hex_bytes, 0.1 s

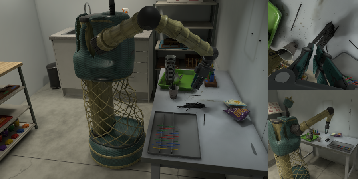R 380 638 1303, -30 95 7, 9 11 -99, 11. Base. Camera 778, -2 45 89, 100 4 0

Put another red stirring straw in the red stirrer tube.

77C91483880679E825E6D800800800
